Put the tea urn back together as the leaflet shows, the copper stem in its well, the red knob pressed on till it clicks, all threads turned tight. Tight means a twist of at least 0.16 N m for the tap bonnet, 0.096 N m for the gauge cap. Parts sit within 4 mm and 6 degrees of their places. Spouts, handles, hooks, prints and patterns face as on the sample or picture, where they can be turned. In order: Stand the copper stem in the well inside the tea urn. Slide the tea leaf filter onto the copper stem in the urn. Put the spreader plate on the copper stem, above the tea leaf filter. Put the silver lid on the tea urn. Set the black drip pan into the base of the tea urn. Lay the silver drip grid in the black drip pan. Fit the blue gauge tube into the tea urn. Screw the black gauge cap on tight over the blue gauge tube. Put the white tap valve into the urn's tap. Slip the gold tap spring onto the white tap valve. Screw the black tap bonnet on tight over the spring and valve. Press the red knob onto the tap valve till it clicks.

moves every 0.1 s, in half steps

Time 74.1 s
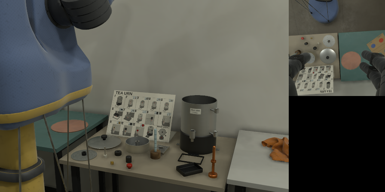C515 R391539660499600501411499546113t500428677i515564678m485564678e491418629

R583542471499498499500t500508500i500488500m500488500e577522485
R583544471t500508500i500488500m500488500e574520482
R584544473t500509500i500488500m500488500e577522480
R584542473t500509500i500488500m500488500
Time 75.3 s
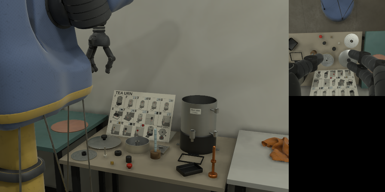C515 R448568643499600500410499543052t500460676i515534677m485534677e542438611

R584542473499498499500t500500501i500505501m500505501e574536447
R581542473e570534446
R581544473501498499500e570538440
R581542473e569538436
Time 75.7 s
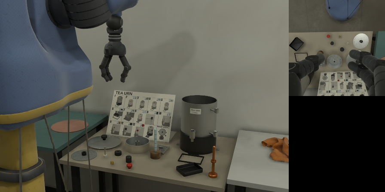C515 R467578638499600500409499542055t500460677i515538678m485538678e557446600

R584542473e566538433
R583542474499498499500e560536433
R583544474
R581542476
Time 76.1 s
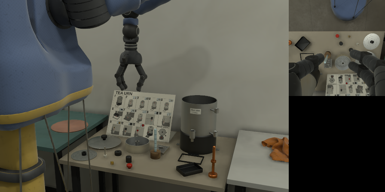C515 R486588632499600500409499541056t500460677i515539678m485539678e570454585

R583542474501498499500
R581544473e549536421
R583544471e543534421
R583542474e548554414
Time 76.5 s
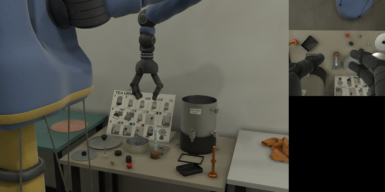C515 R505598627499600500408499540056t500460677i515539678m485539678e581462569

R583542474501498499500e548572405
R586544474
R584546473
R584544476500498497500e525546422
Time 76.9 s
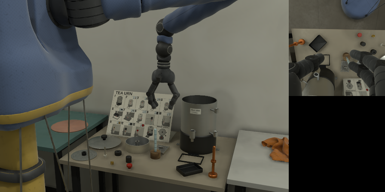C515 R524608621499600500408499539056t500460677i515539678m485539678e589474550

R576540475
R546522484
R514506495
hold
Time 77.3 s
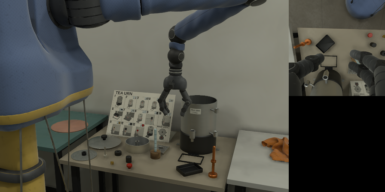C515 R536615618500600500408500538056t500460677i515539678m485539678e592480540

R494496500500500500500
hold
hold
hold
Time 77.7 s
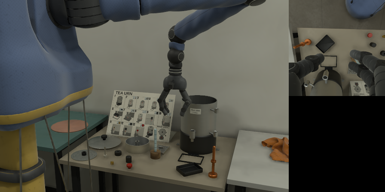C515 R535614618499600500408500538056t500460677i515539678m485539678e592480540

hold
R494496500
R493494501
hold
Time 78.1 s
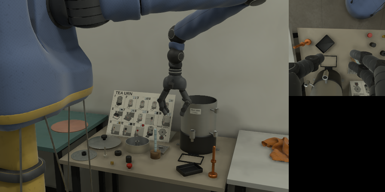C515 R535614618499600500408500538056t500460677i515539678m485539678e592479540

R494496500
hold
hold
R534518490
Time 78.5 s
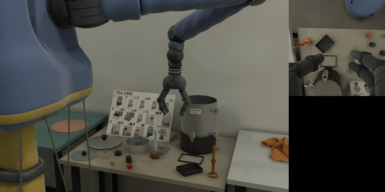C515 R535614618499600500408500538056t500460677i515539678m485539678e592479540

R570538478e513548433
R586546471500498500500e515554417
R587546470e509538431
R586544474501498499500e505522446
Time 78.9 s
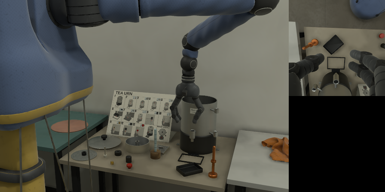C515 R552624613499600499407499537056t500460677i515539678m485539678e594488527

R580544477
R580544477
R583546474
R579544476501498499500
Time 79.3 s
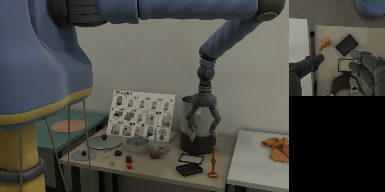C515 R571634608499600500407499536056t500460677i515539678m485539678e594492518

R569546477
R546544484
R520542492500498497500e499534499
R504522499
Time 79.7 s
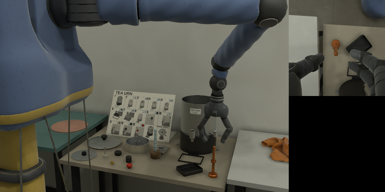C515 R582644604499600500406499535056t500460677i515539678m485539678e594498515

R497506500
hold
hold
R500518497501502499500t500505500i500496500m500496500
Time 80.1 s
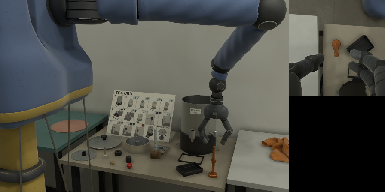C515 R582646604500600500406500535056t500460677i515539678m485539678e594499515

R503544497i500495500m500495500
R501566499t500505500i500495500m500495500
R500576500t500506500i500495500m500495500
R499576499t500506500i500495500m500495500e496534534
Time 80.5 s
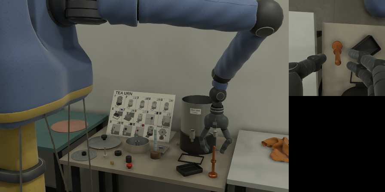C515 R583659604500600500407500536046t500465677i515534678m485534678e594505520

R496568498t500506500i500495500m500495500
R497546500t500506500i500495500m500495500
R496528498t500506500i500495500m500495500
R497510497t500506500i500495500m500495500
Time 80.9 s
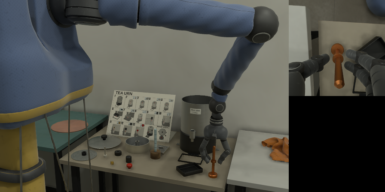C515 R582671604500600500407500536032t500473677i515528678m485528678e593510525

Rt500506500i500495500m500495500
R497496500t500506500i500495500m500495500
Rt500505500i500495500m500495500
Rt500506500i500495500m500495500
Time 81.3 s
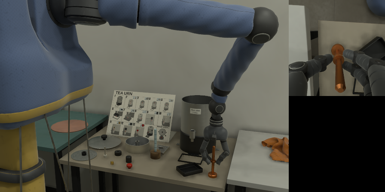C515 R582671604500600500407500536020t500480677i515522678m485522678e593511525

Rt500506500i500495500m500495500
Rt500500499i500495500m500500499
Rt500504498i500498499m500497499
Rt500509496i500495498m500493498
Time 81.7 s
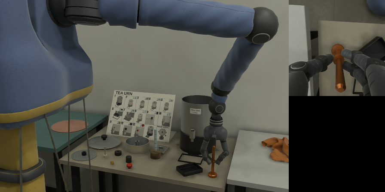C515 R582671604500600500407500536017t500481677i515519678m485521678e593511524

Rt500515494i500492496m500489496
R497494500t500512496i500493497m500491497
R497474500t500510496
R497450500
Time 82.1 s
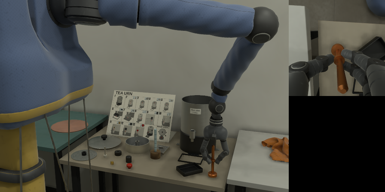C515 R582670604500600500407500536014t500483676i515519678m485520678e593510524

R496428498
R496412498t500511496i500492498m500491497e505458470
R497398500t500512495i500491497m500490497
R497394503t500514495i500490497m500489497
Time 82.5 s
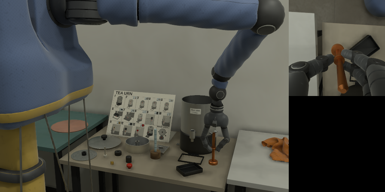C515 R582652604500600501407500536014t500483676i515519678m485520678e594501516

R497394506t500514494m500488496
R498394513e502458484
R498398527i500489496
R496402542
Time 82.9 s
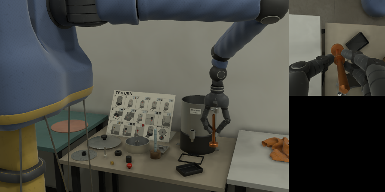C515 R582630607500600501407500536014t500484676i515519678m485521678e594493511

R494410558
R492418570
R493428578
R492434582e496470572
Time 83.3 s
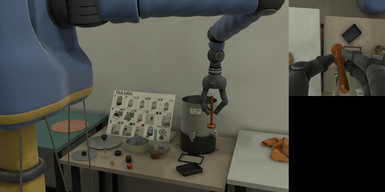C515 R581613621500600500407500536014t500484676i515519678m485521678e594487521

R492440585e493470578
R492444590e490472583
R493450592t500511496i500491497m500489496
R493452595t500509497i500493498m500491497
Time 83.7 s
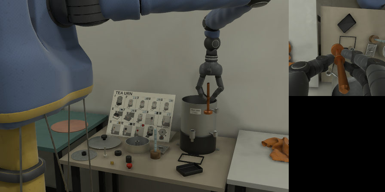C515 R580601640500600500407500536014t500484676i515519678m485521678e592480538

R491456596e479470591
R491458596e472456598
R491458596e470466591
R491460596e467480591
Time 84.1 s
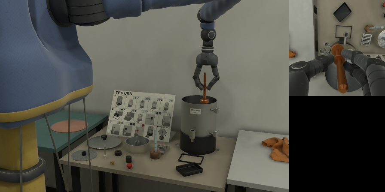C515 R579592662500600500407500536014t500483677i515519678m485521678e587472558

R491464596
R493468597
R493478600
R491496593501498499500t500510496i500492497m500490497
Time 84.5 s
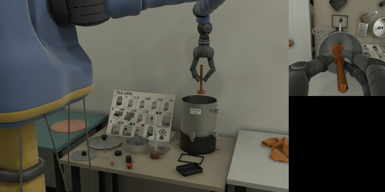C515 R578587683499600500407499536014t500483677i515519678m485521678e578470578

R493538559t500511496i500491497e468528568
R495580521t500512495i500490496m500489496e486550538
R499600499t500514494i500489496m500488495e497562520
R499602493e497566517
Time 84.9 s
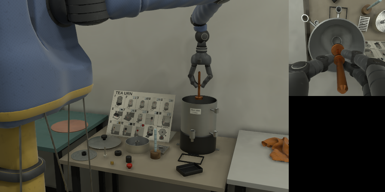C515 R577601691500600499406500535014t500483676i515519678m485520678e574478588

R497602494m500488496e495578515
R496602496
R494598497
R496590498
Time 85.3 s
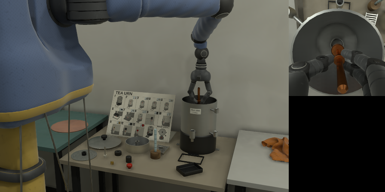C515 R577621691500600500406500535013t500483676i515519678m485520678e573493591

R497576497
R497554497
R497528497
Rt500511496i500491497m500490497
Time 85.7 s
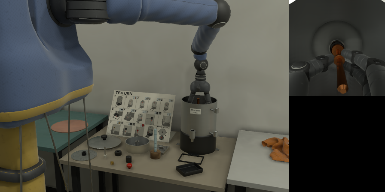C515 R577637691500600500406500535013t500483676i515519678m485520678e571501593

Rt500509496i500493497m500491497
hold
Rt500509497
R499500499499500501500i500493498
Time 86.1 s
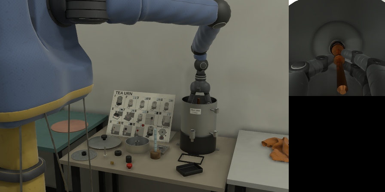C515 R577637691500600500406500535014t500483676i515519677m485520678e572501592

R501504499497500503500
R501506499496500501500
R500508497
R497508497
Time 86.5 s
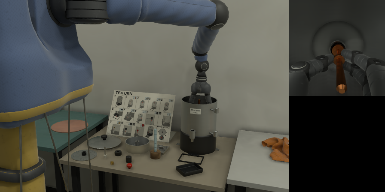C515 R578639691499600498406499535014t500483677i515519678m485520678e570503595

R497508497500500500500
R497508497
R496508498e490508515
R497506500
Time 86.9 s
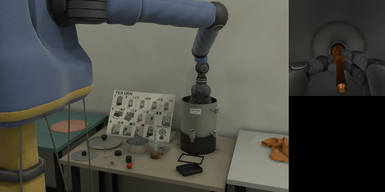C515 R578641690498600498406499535014t500483677i515519678m485520678e570504595

R497502500
hold
Rt500510496i500492497
Rt500511496m500490497
Rt500509497i500493498m500492498
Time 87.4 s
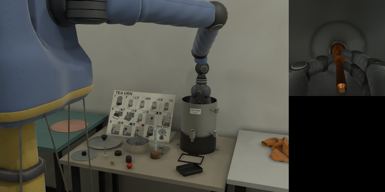C515 R578642690498600498406499535014t500483677i515519678m485520678e569504595

R497498500500502500500t500503499i500498499m500497499
R497496500500504500500t500499500i500501500m500501500
R496496498500504500500t500498500i500502500m500502500
Rt500497500i500503500m500503500
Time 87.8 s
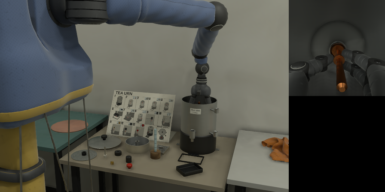C515 R578642691498600498407499537018t500481677i515520678m485522678e569504595

R499494499500502500500t500496500i500504500m500504500
R499488499t500489500i500510500m500510500
R496470498t500491500i500508500m500507500
R496448498i500505500m500502500
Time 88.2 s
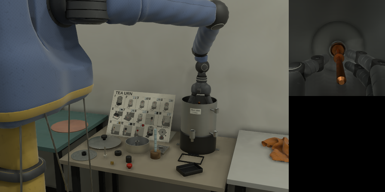C515 R578638691498600498407499538035t500471677i515529678m485530678e570503595

R497422500i500501500m500499500
R497406500i500499500
R496400498
R493400498e504448496
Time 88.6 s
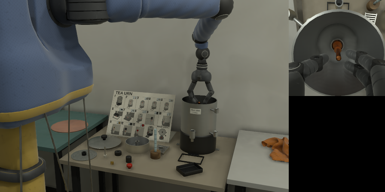C515 R578619690498600499407499538035t500470677i515528678m485528678e573493591

R468420498e501454499
R436446497499498499500
R412476494
R403490496500498500500
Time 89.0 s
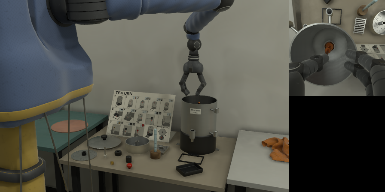C515 R564609690499600499407500537035t500470677i515528678m485528678e574485589

R397500493
R394502492499498501500e490508518
R395504494e485504525
R395504494500498500500
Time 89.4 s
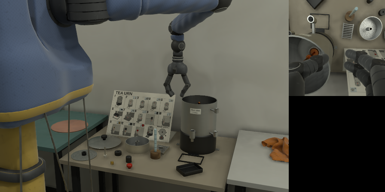C515 R542610689499600499407500536035t500470677i515528678m485528678e572485592

R395504494
R394510492500498503500
R400514493500498503500
R398518494500498500500e476520536
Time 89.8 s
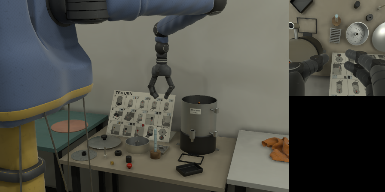C515 R520613688499600499406499534035t500470677i515528678m485528678e568488598

R401522494500498500500e473518539
R401530494500498500500e469526543
R407542494500498500500e468538541
R414556496e466546537
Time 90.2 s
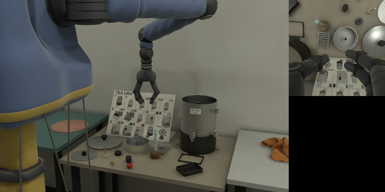C515 R500622687500600499406500533035t500470677i515528678m485528678e561493607

R429570495501498501500e471556530
R445576497e472556526
R461594493500498500500e474564522
R479592498501498499500
